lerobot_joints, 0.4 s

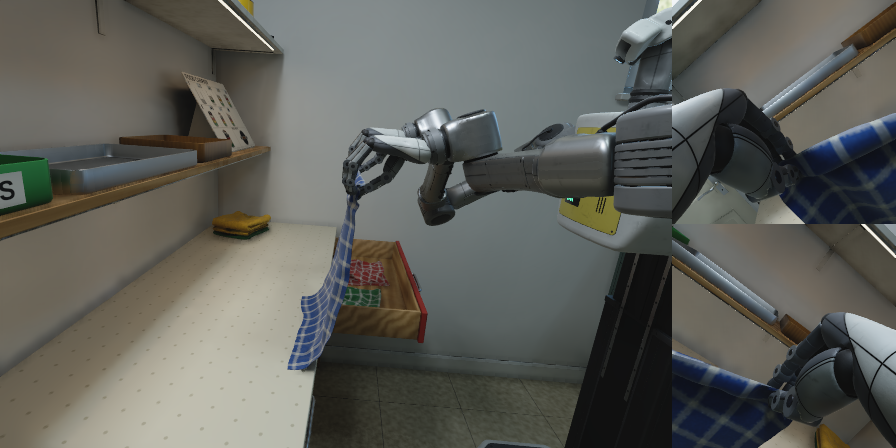R joints 46 27 -34 127 -1 -99 50, 653 -128 1205, 53 0 -85, 85 0 53, 0, tips 17 40 134, 25 55 135, 6 56 135, -12 51 132. L joints 72 64 -76 133 13 -81 96, 654 158 1195, 53 0 -84, -84 0 -53, 0, tips 18 -44 133, 24 -59 135, 6 -60 134, -11 -56 131. Torso joints 798. Base. Camera 666 859 1313, 3 -96 -26, -100 -5 7
{"right_j1.pos": 45.8, "right_j2.pos": 26.5, "right_j3.pos": -33.7, "right_j4.pos": 127.5, "right_j5.pos": -1.1, "right_j6.pos": -99.2, "right_j7.pos": 50.2, "right_grip.pos": 0, "right_thumb_x.pos": 16.9, "right_thumb_y.pos": 40.4, "right_thumb_z.pos": 134.0, "right_index_x.pos": 24.9, "right_index_y.pos": 55.2, "right_index_z.pos": 135.5, "right_middle_x.pos": 6.1, "right_middle_y.pos": 55.6, "right_middle_z.pos": 135.0, "right_ring_x.pos": -11.5, "right_ring_y.pos": 51.2, "right_ring_z.pos": 131.6, "left_j1.pos": 72.2, "left_j2.pos": 64.0, "left_j3.pos": -76.2, "left_j4.pos": 132.9, "left_j5.pos": 13.0, "left_j6.pos": -81.3, "left_j7.pos": 95.8, "left_grip.pos": 0, "left_thumb_x.pos": 17.5, "left_thumb_y.pos": -43.6, "left_thumb_z.pos": 132.6, "left_index_x.pos": 24.1, "left_index_y.pos": -58.7, "left_index_z.pos": 134.6, "left_middle_x.pos": 6.1, "left_middle_y.pos": -59.8, "left_middle_z.pos": 134.5, "left_ring_x.pos": -11.4, "left_ring_y.pos": -55.9, "left_ring_z.pos": 131.3, "t1.pos": 798.2, "forward.pos": 0.0, "left.pos": 0.0, "turn_left.pos": 0.0}

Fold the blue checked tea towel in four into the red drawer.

{"right_j1.pos": 45.9, "right_j2.pos": 26.5, "right_j3.pos": -33.8, "right_j4.pos": 127.3, "right_j5.pos": -1.1, "right_j6.pos": -99.1, "right_j7.pos": 50.2, "right_grip.pos": 0, "right_thumb_x.pos": 17.9, "right_thumb_y.pos": 51.4, "right_thumb_z.pos": 131.0, "right_index_x.pos": 23.4, "right_index_y.pos": 48.4, "right_index_z.pos": 132.6, "right_middle_x.pos": 5.9, "right_middle_y.pos": 51.7, "right_middle_z.pos": 133.1, "right_ring_x.pos": -11.5, "right_ring_y.pos": 51.2, "right_ring_z.pos": 131.6, "left_j1.pos": 72.1, "left_j2.pos": 64.0, "left_j3.pos": -76.2, "left_j4.pos": 132.8, "left_j5.pos": 13.1, "left_j6.pos": -81.1, "left_j7.pos": 95.8, "left_grip.pos": 0, "left_thumb_x.pos": 17.6, "left_thumb_y.pos": -49.6, "left_thumb_z.pos": 130.5, "left_index_x.pos": 23.3, "left_index_y.pos": -54.6, "left_index_z.pos": 132.9, "left_middle_x.pos": 6.1, "left_middle_y.pos": -58.3, "left_middle_z.pos": 133.8, "left_ring_x.pos": -11.4, "left_ring_y.pos": -56.5, "left_ring_z.pos": 131.3, "t1.pos": 798.2, "forward.pos": -13.9, "left.pos": -15.5, "turn_left.pos": 0.3}
